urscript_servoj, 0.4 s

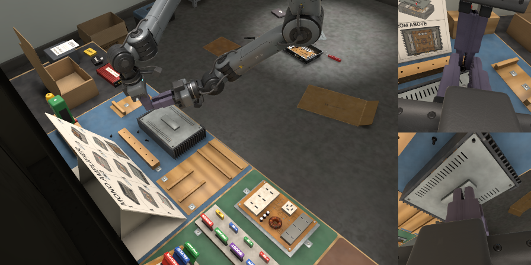R joints -11 -8 -24 89 34 -88 21, 288 -61 132, -19 12 -98, -52 -85 0, 3. L joints -16 9 -59 68 33 25 11, 264 -47 138, 83 -51 -22, -52 -85 0, 17. Torso joints 767. Base. Camera 645 677 868, -40 -53 -75, -74 66 -7
servoj([-0.1962, -0.1320, -0.4139, 1.5470, 0.5899, -1.5418, 0.3597]) # right
rq_move(248) # right
servoj([-0.2863, 0.1655, -1.0369, 1.1847, 0.5707, 0.4376, 0.1982]) # left
rq_move(210) # left
set_torso([0.767])
set_base([0.000, 0.000, 0.0000])

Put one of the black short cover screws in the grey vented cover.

rq_move(253) # right
servoj([-0.2863, 0.1633, -1.0371, 1.1830, 0.5714, 0.4377, 0.1971]) # left
rq_move(241) # left
